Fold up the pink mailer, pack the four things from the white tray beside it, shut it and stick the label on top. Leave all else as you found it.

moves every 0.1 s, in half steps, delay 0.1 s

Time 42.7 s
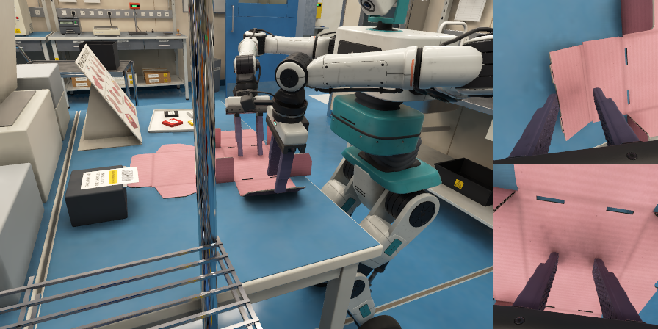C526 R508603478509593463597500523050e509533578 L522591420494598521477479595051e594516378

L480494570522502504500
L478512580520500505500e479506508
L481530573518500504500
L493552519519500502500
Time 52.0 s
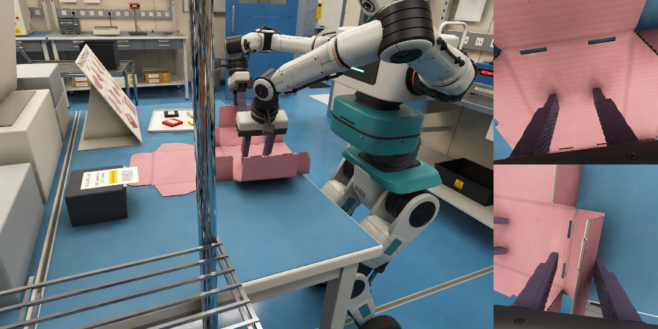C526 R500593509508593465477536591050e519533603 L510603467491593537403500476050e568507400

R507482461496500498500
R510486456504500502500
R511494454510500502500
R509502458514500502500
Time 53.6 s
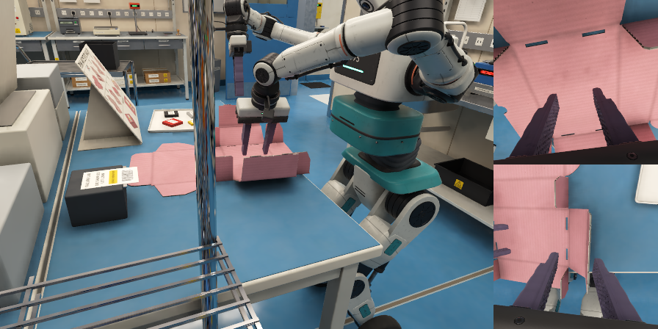C526 R498567515507597475496525597050e519520600 L511591466491593536402498481050e572502398

R513504449500556480500 L516428443491560518500e539498468
R514504447500556480500 L515442441492562521500e536504470
R513506449500558480500 L515458441491564518500
R513504449500558480500 L514468442491562518500
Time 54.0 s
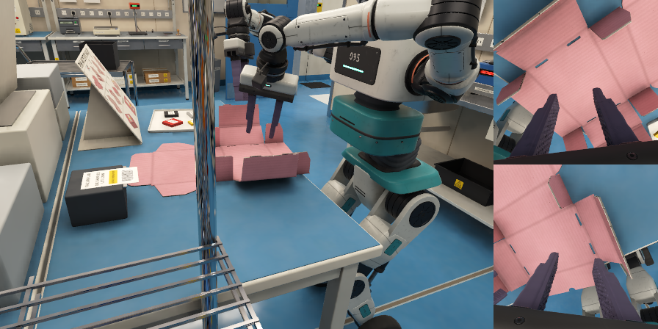C526 R501568503510595472541522589050e516518593 L514574454493594534404484524050e582500391

R513504449500556480500 L514480442491562520500
R513504449500556482500 L516490441491562520500
R513508449500558482500e495486473 L516494441489562519500e525514479
R512516450500556482500 L514498442491562520500e525512481
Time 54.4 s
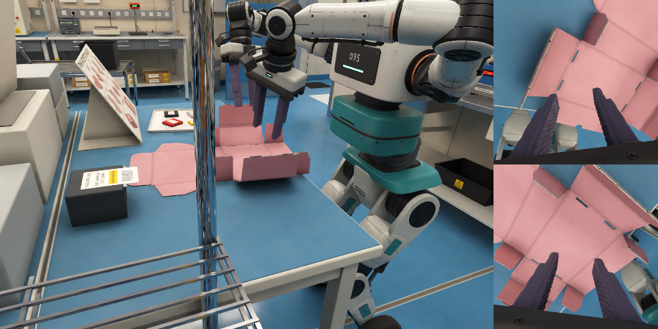C526 R504569492511594468577512562050e514516586 L517569441494595531430474566050e588504385

R510542456500550482500 L513514444495562520500e529524476
R509572462501544485500 L510536451500556520500
R507594477500526491500 L504572482508536517500
R502602492 L497600512513514510500
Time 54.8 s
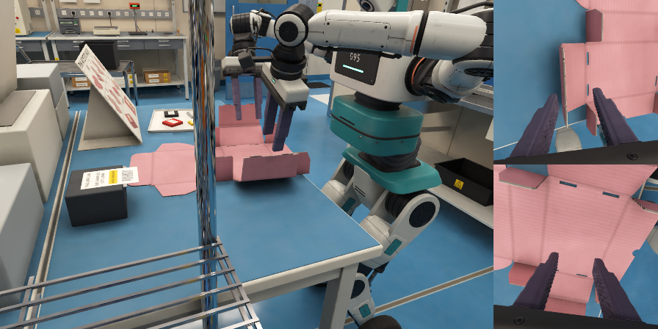C526 R506578482510593464596500528050e512517580 L520572429493595531471469590050e594510380

R499594502 L493600523512502503500
R499574502 L493578523508500502500e487526499
R500540500 L497542516
L499512506
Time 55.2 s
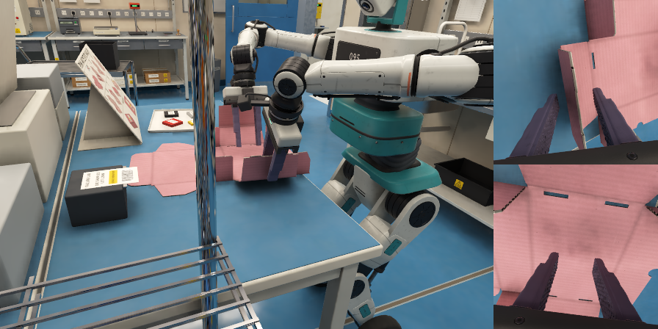C526 R506598481510593464597499524050e510526580 L519592432491592539478460589050e593520377

L500502500
hold
hold
hold
R501514498 L500514504494498499500
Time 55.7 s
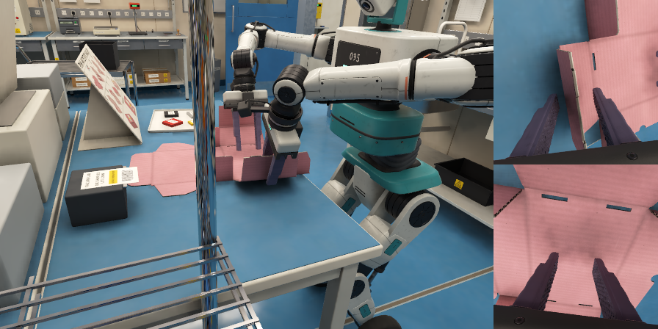C526 R507600481510593463597499524050e510526579 L519594433491591539478459589050e593520377

R501528498 L498528508490498498500
R501530498 L495526515488500497500
R501526498e499502497 L495512520488500497500
R502526501e499504497 L495494520
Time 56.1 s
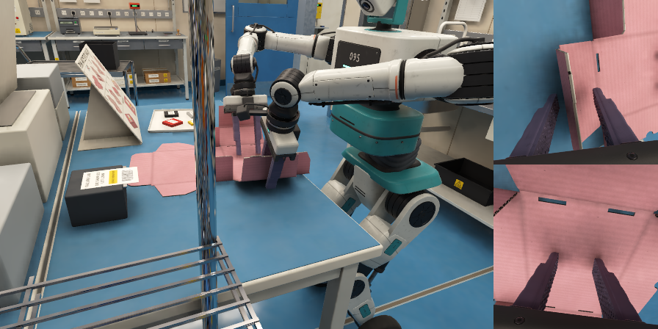C526 R507603481510592463597500524050e510528579 L518598435492594534477465591050e589520379

R502530501 L495484515500500500500
L492480516506500501500
L493476519510500502500
L492476523512500503500
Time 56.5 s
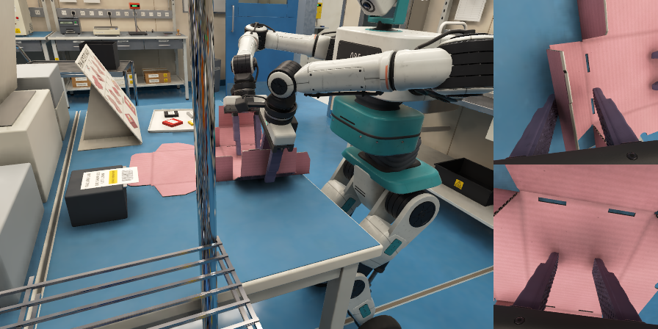C526 R507603481509592463597500524050e510528579 L518595439492594532477467592050e587517381

L489476528512500503500
L488480534504500500500
L488486541495500497500
L486492544488500497500
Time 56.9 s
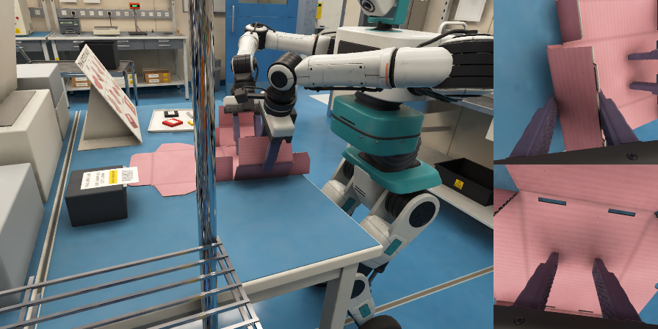C526 R507603481509592463597500524050e510528579 L516590445490592538478461589051e586517381

L487500542486500496500e455470539
L490504526e472478527
L496504505498500499500e492496507
L505500471498500499500e513500491
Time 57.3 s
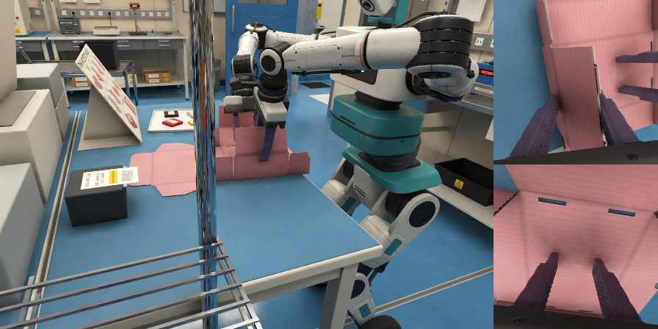C526 R507603481509592463597500524050e510528579 L514589453493595530477469592051e578511388

L511492443495500497500
L515468425
R502528501 L517442417498500499500
R502514501 L516410424496500498500
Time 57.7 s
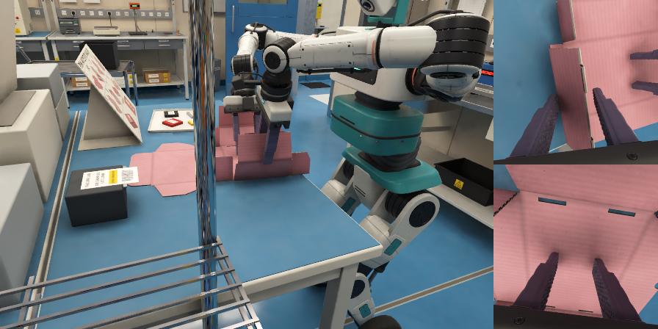C526 R507603481509592463597500524050e510528579 L517585443493596527477472593050e584511385

R502498501 L516396443493496497500e533460500
R500482500 L519430483493476492500e521458508
R496470498 L525476516494452490500e514468509
R487476494 L528498529494442489500e509472509
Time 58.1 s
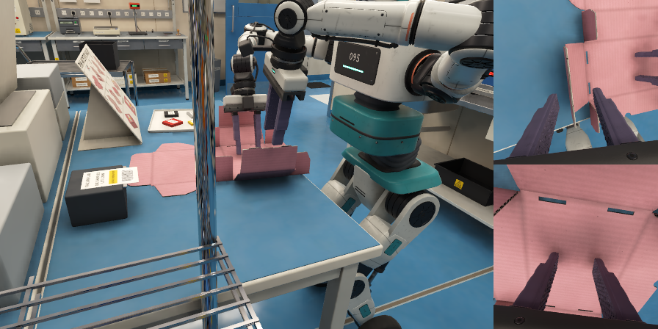C526 R507602481510593463597499524050e510527579 L520567431493597523469476592050e592505383

R476486489502500501500 L528502531496440489500e508472511
R471494486 L527502532498440490500e505472513
R469500486 L527502532499440488500e501472516
R468504487502500501500 L529500531497440488500e500470520
